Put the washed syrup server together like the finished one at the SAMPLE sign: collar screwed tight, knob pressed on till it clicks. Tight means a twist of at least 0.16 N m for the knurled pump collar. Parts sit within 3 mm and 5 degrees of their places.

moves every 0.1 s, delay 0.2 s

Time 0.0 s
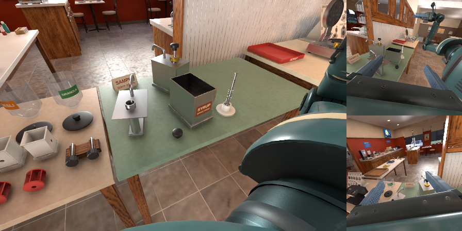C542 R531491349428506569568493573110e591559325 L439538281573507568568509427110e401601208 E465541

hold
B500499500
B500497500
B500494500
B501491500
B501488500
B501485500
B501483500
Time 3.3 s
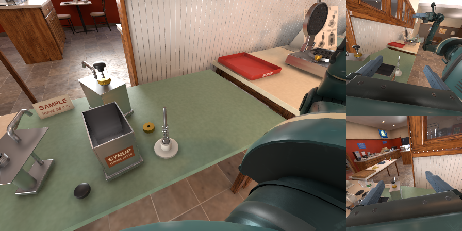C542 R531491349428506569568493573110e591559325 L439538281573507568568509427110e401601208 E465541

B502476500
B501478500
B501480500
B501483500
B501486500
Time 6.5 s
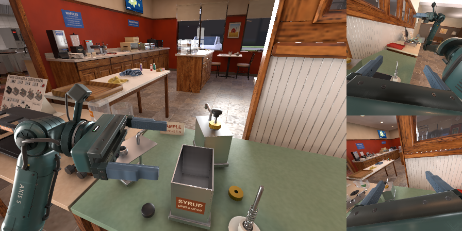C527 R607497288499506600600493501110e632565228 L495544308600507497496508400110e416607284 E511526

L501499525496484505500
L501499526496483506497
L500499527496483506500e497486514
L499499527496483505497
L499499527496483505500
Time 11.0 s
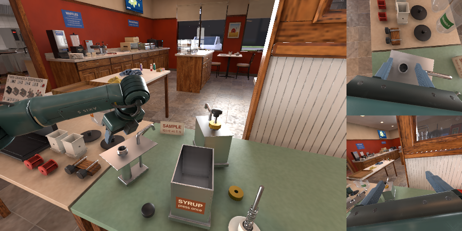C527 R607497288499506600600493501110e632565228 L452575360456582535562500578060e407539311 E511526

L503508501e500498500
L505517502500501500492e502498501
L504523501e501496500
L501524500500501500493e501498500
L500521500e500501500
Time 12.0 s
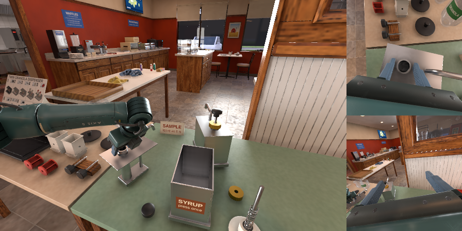C527 R607497288499506600600493501110e632565228 L453588361456582536564500577048e408539312 E511526

L500500500500499500460
L500500500500500500460
L500500500500500499464
hold
hold
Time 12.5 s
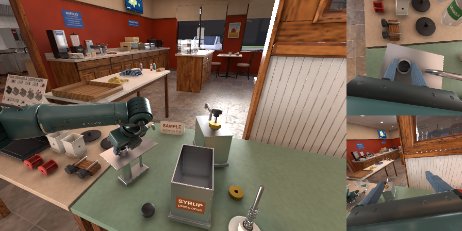C527 R607497288499506600600493501110e632565228 L453588361456582536563500578036e408539312 E511526

L500489500
L501479500500501500500e500485498
L503471501501505500500e499478496
L506470500502509500500e497481495
L508473500502513500500e496487495
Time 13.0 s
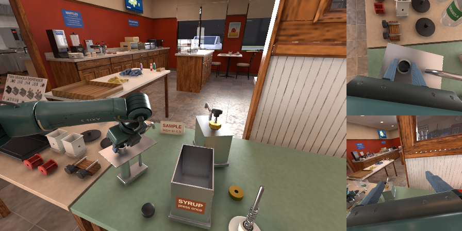C527 R607497288499506600600493501110e632565228 L453585360456583535563501577036e408536311 E511526

L510478500501516499500e493491494
L511481500501517499500e493493494
L511481500501517499500e493493494
L511481500501517500500
L511481500501518500500
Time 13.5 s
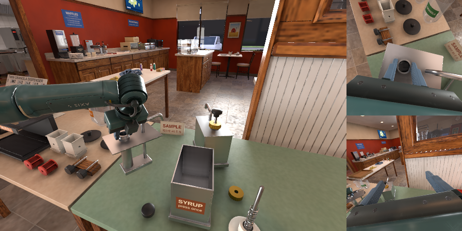C527 R607497288499506600600493501110e632565228 L458572360467583545581500559036e405530308 E511526

L512481500501518499500
L511481499501517499500
L511481499501517499500
L511481499501518499500
L511481499501518499500
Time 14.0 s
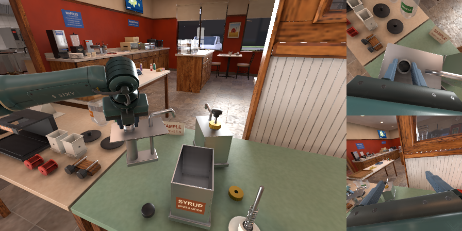C527 R607497288499506600600493501110e632565228 L463563360483583554596501528036e402527305 E511526

L511481498501517499500
L511481498501517499500
L511481498500517499500
L511481498500517499500
L512483498501517499500
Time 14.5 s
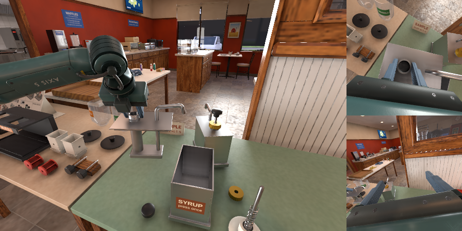C527 R607497288499506600600493501110e632565228 L470554360502582557600501494036e399526303 E511526

L513485497501517499500
L515487497501518499500
L516489496500518499500
L517491496500517499500
L518494495500517499500
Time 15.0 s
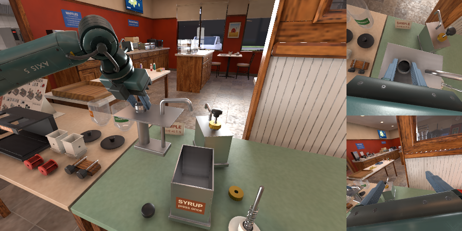C527 R607497288499506600600493501110e632565228 L477546359521583552592501462036e399526303 E511526

L519495495501517499500
L520497495501517499500
L520497495500518499500
L520498494500518499500
L520498495500517499500
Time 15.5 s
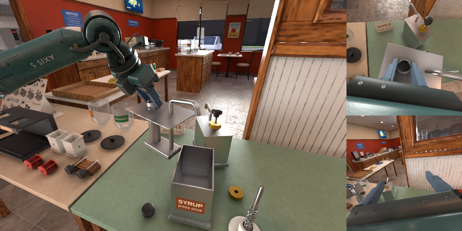C527 R607497288499506600600493501110e632565228 L487543356537582543574502433036e402527305 E511526

L520498494500517499500
L520498494500517499500
L520498494500517499500
L519498494499517499500
L519498494499517499500
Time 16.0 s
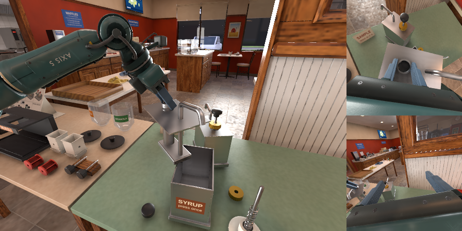C527 R607497288499506600600493501110e632565228 L498543354549583528548502412036e408529310 E511526

L519498494500517499500
L519498494500517499500
L519498493500517499500e519499507
L518498493500517499500e520500507
L518498494500517499500e522501507
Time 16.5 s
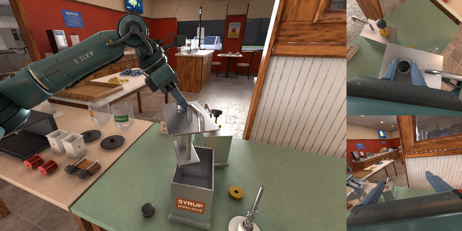C527 R607497288499506600600493501110e632565228 L510543350556583508512501401036e419530315 E511526

L516498495499516500500e523499506
L514498496499513500500e519499504
L510498496500509499500
L505499497500505499500
L502498498499503500500
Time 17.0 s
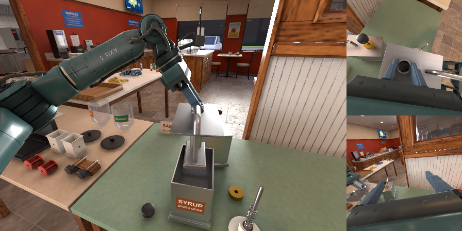C527 R607497288499506600600493501110e632565228 L518543348555583492485501401036e429531318 E511526

hold
L500498500
hold
hold
L499508499499500501500
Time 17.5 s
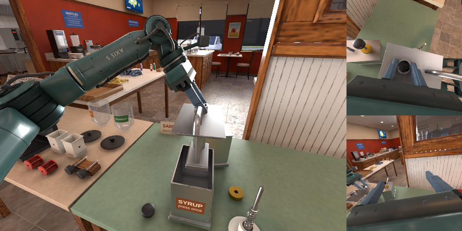C527 R607497288499506600600493501110e632565228 L520544347555583489479501402036e431531318 E511526

L499519499499501502500
L499529500
L499535500
L499539499
L500539499
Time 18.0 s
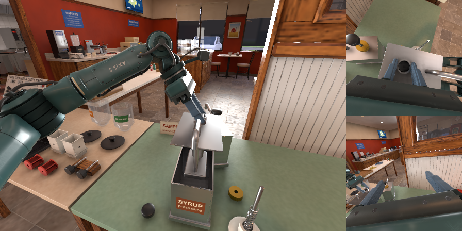C527 R607497288499506600600493501110e632565228 L520554347554584489479501402036e429535319 E511526

L500536500
L499532500
L499523499
L499515499
L500506499
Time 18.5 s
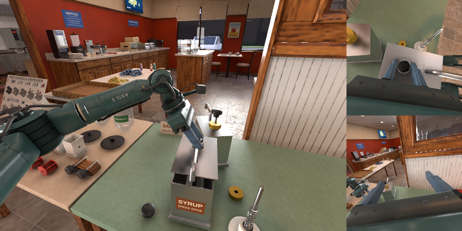C527 R607497288499506600600493501110e632565228 L520574347554584488478500402036e426546319 E511526

hold
hold
L499497500499499500500
hold
hold
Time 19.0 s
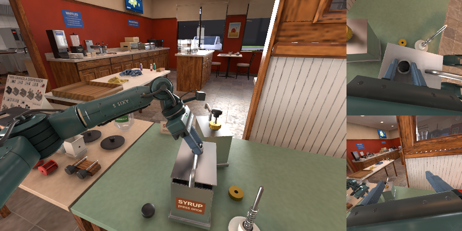C527 R607497288499506600600493501110e632565228 L520577347554584488479500402036e425548319 E511526

L500498499
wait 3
L499502499500501501500
L498506498
L498508498500501501500
L498506500
L499505500
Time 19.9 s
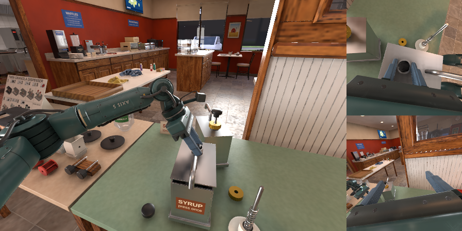C527 R607497288499506600600493501110e632565228 L520579347553584489478500402036e425549319 E511526

L499505499
L500503499
L500502500
hold
hold
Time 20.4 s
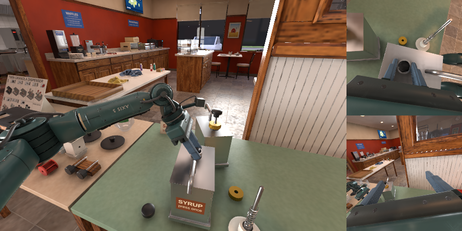C527 R607497288499506600600493501110e632565229 L519582347553584489478501403036e424550319 E511526

L500500499
L500498498
hold
L500500498500500500520
hold
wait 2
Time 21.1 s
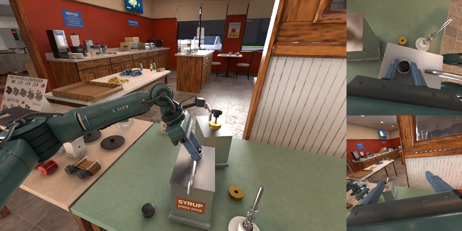C527 R607497288499506600600493501110e632565228 L519582346553584489478501402038e424550318 E511526

hold
hold
R495508506497499500495 L500490500
R489516514494498500484 L499478501
R483524521491497500500 L495470505500497500500
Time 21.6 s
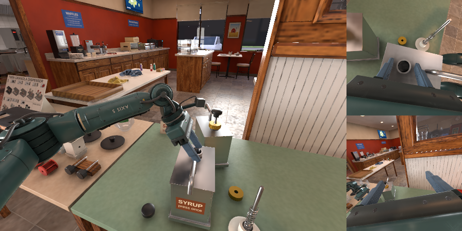C527 R607497288499506600600493501109e632565229 L519582346552584489478501402056e424550318 E511526

R479530526488497500487 L489468510500494500500
R476534529486496500500 L480472518499489499500e488483496
R475534529486496500486 L474478523499485499503
R479528522489497500500 L475485519500487499500
R484521513492497500500 L481491510500490499500
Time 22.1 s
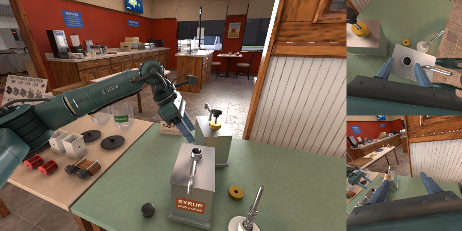C527 R596513302493528596599494509079e633562225 L513566352554584495491500400056e422542318 E511526

R487518510494497500500 L484493506500492500500
R488517511494498500491e501482493 L484493506500492500500e494498498
R483523512491497500500e501496518 L478492503500489500500e480497491
R475531513488496500493 L467492498501485499503e468496484
R468538513486496498500 L460491493501483499500e460497477
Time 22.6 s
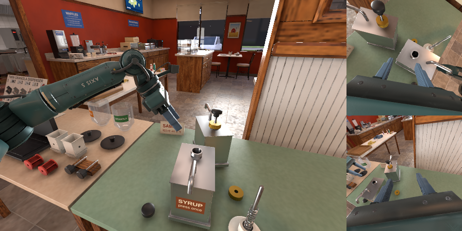C527 R587526310489544589599496514062e634551222 L500560357555583507513500401059e411539313 E511526

R466540509486496497494 L457493489500483499500
R467540505486496497500 L457493487500483500500
R467541501486496498494 L458493486500483500500
R466542499486496498500 L458493486500483499500
R465542499486496498495 L457493486500483499500
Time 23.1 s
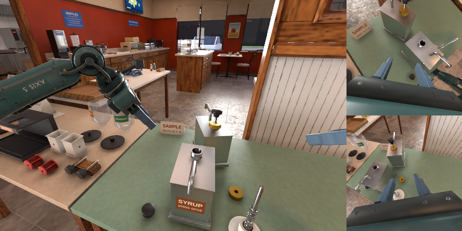C527 R571546315485564575597496522046e631557243 L480556352552582525541501409062e394539302 E511526

R467539498486496498500 L456493486500482500503
R471534498488496498500 L457493486500483500500
R478526498491497498500 L457493485500483499500
R485517499494498499500 L456494486500483499500
R492509500496499500500 L458494487500484500500
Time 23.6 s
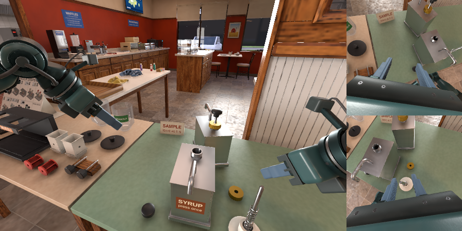C527 R553567314483581556595499530039e622564261 L455552344542581542569501428065e378540283 E511526

R497504500498500500497 L462494487500485500500
R500501500500500500500 L469495489500487500500
L477497492500491500500
R500500500 L487498496500495500500
L495499499
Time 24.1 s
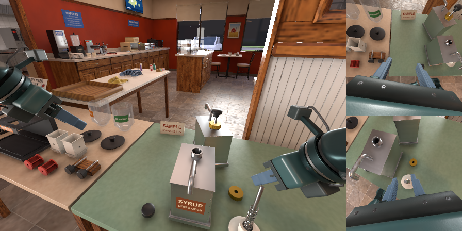C527 R550571314483584552595500531036e619565265 L435549337530580553587500450065e370543266 E511526

hold
hold
R500501500500500500496
R500507500
R499514500500500500494
R498519500
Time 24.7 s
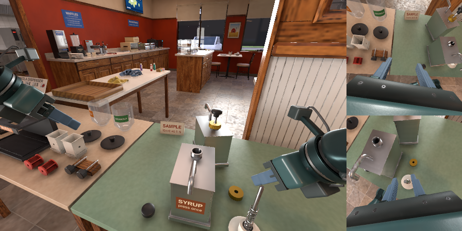C527 R550571314483584552595500531032e619566265 L433549337529580553588500453065e369544263 E511526

R498520500500500500497
R499518499
R499514499
R499508500
hold
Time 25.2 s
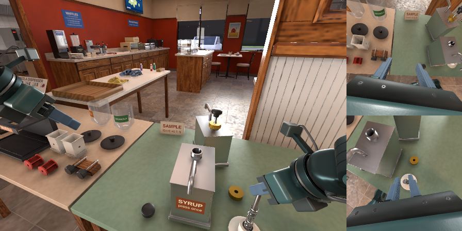C527 R549581314483584552595500531023e620570261 L433549337529580553588500453065e369544263 E511526

R500500500
R500500500500500500477
hold
hold
hold
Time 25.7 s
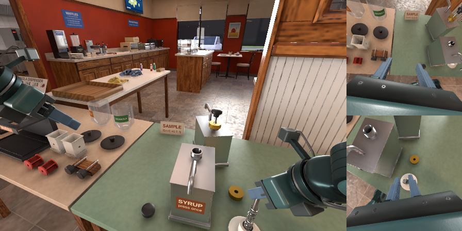C527 R549583314483584552595500531019e620571260 L433549337529580553588500453065e369544263 E511526

hold
hold
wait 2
R500490500
R500478500
R500466500e498480514
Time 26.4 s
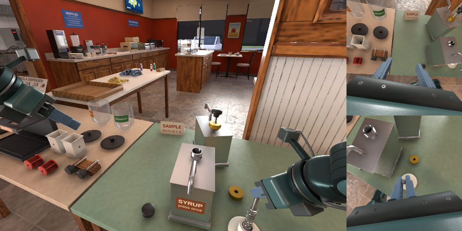C527 R549582314483584551595500531009e620571260 L433549337529580553588500453065e369544263 E511526

R499459501e501468514
R495456506500499500500e499460516
R490456512e492458520
R483460519500498500500e487459522
R478463524501497500500e480466524
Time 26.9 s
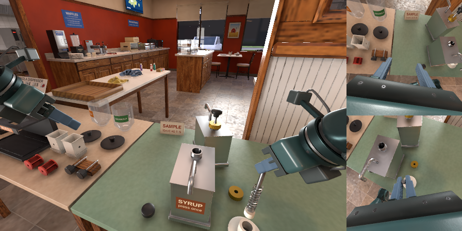C527 R548562316483584551595500532009e619557268 L433549337528580553588500453065e369544263 E511526

R476465526501497500500e476467523
R475464527501497500500e475466520
R475464526501497500500e472470519
R475466526501496500500
R474474528501496500500
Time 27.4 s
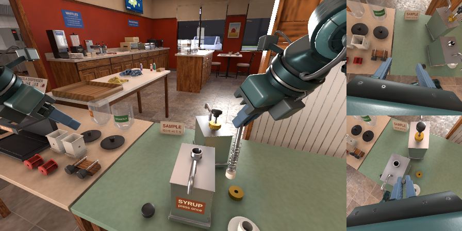C527 R535541329480584550593500537009e607537280 L433549337528580553588500453065e369544263 E511526

R473484529501497501500
R474497527500497501500
R478508524500498500500
R484510519501499500500
R489508512501499500500
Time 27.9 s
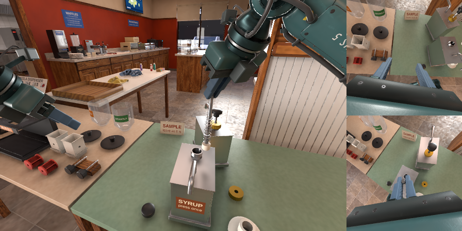C527 R520533345477584548590500543009e588528290 L433549337528580553588500453065e369544263 E511526

R495504505
R499501502
R500500500
hold
hold
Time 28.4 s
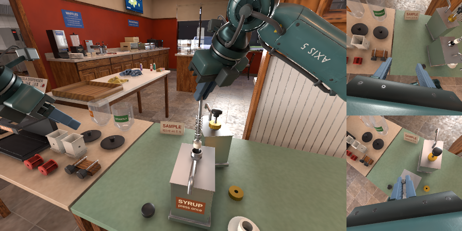C527 R517535348476584549590500544009e586529292 L433549337529580553588500453065e369544263 E511526

hold
R500505501
R500510501
R500511501
R500510501
R501512500
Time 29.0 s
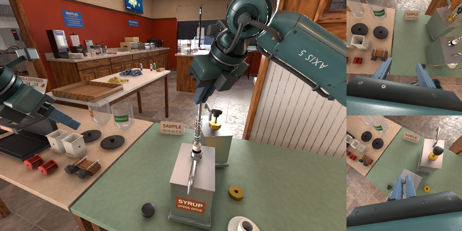C527 R517538349476584549590500544009e586530292 L433549337529580553588500453065e369544263 E511526

R500516499
R500523500
R500530500
R500536499
R499538499
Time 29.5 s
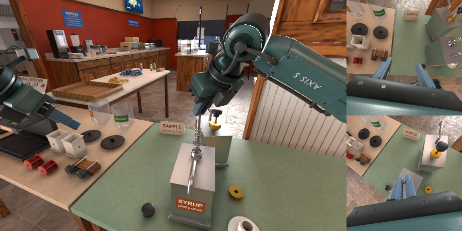C527 R517550349477584549590500544009e589538292 L433549337529580553588500453065e369544263 E511526

R499537500
R500533500
R500526499
R500519500
R500514500
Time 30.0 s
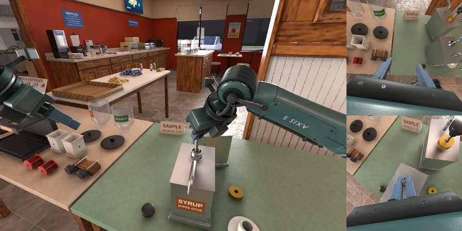C527 R516568349477584549590499544009e592547291 L433549337529580553588500453065e369544263 E511526

R500510500
R500506499
hold
hold
R500502500499499500500
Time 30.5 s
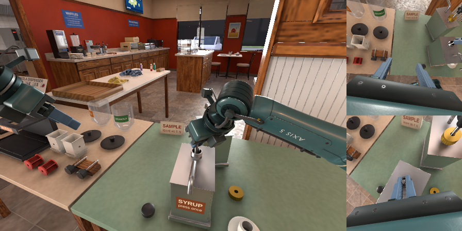C527 R516573349477584550590499544009e593551291 L433549337529580553588500453065e369544263 E511526

hold
hold
R500502500499500500515
hold
hold
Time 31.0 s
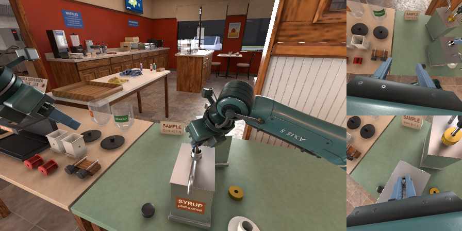C527 R516573349476584549590500544009e593551291 L433549337529580553588500453065e369544263 E511526

hold
hold
hold
R503491495
R506482490500500500503
R514478488499499499500
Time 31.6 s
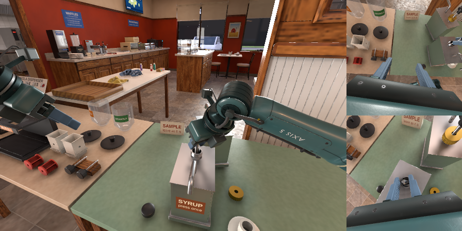C527 R517574349476584548590500544024e593551290 L433549337529580553588500453065e369544263 E511526

R524481490496498498513
R536489496493496497500
R544501501491494495521
R543512502490494494500
R538522502490494494511
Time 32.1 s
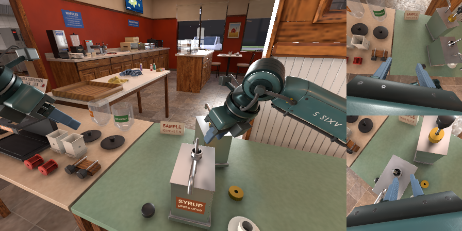C527 R530565344477588541588500548036e600546287 L433549337529580553588500453065e369544263 E511526

R529533501490494493500
R522542500490494493507
R518547500491493493500
R517550499491493493506
R516550499491494492500
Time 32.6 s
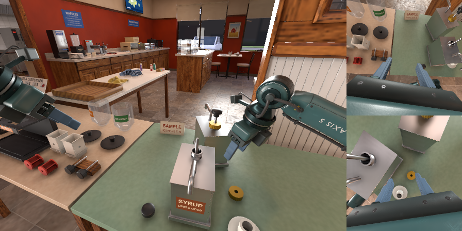C527 R548584345486597520580499560058e605552282 L433549337529580553588500453065e369544263 E511526

R516548499491494492504
R515542499492494494500
R512537499494495495500
R509526500496497496500
R506517500497498497500
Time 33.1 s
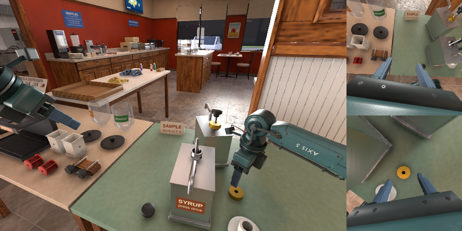C527 R556607345496600504573500568068e603559283 L433549337528580553588500453065e369544263 E511526

R503508500
R500503500500500500503
R500500500500500500500
hold
hold
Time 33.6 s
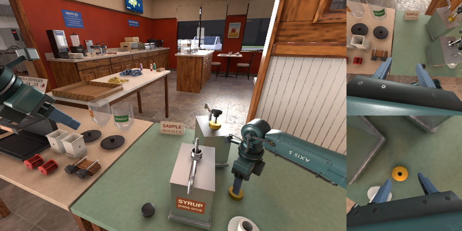C527 R558614345500600500571500570071e602562284 L433549337529580553588500453065e369544263 E511526

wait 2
R496505499
R492510498500500500493
R493515498
R496517498500500500491
R497517498
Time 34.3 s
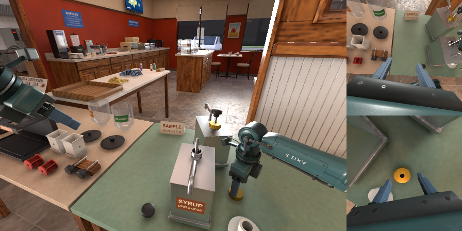C527 R556617344500600500571500570065e601563284 L433549337529580553588500453065e369544263 E511526

R498513499
R499507500
hold
hold
R500500500500500500460
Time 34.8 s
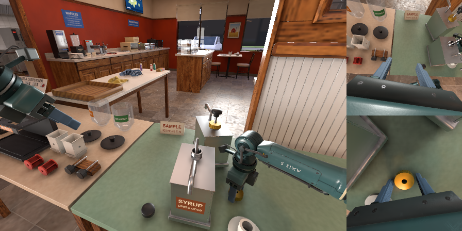C527 R555624344500600500571500570060e600566284 L433549337529580553588500453065e369544263 E511526

R500500500500500500460
R500500500500500500460
R500500500500500500460
R500500500500500500490
R500500500500500500490
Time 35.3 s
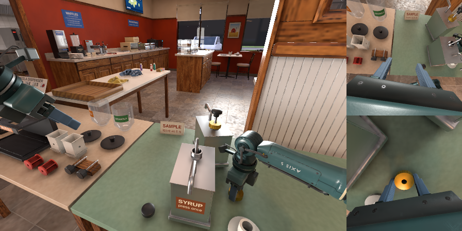C527 R555624344500600500571500570047e600566284 L433549337529580553588500453065e369544263 E511526

R500500500500500500490
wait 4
R504490502
R508480503
R507474503500496500500
R502473503500490500500
R497475502500486500500
R493477501500483500500
